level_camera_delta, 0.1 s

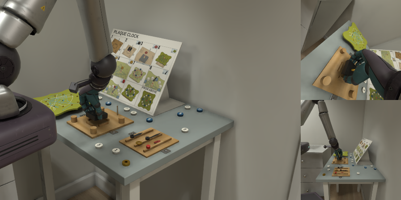R -192 460 1029, 16 97 16, -70 0 71, 52, tips 15 12 125, 21 78 125, 4 78 125, -12 76 122, -28 74 109. Base. Camera 507, 1 37 93, 100 -2 0

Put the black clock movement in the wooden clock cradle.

R499502500500500500485t500512499i500492499m500496499r500500500l500500500 B500500500
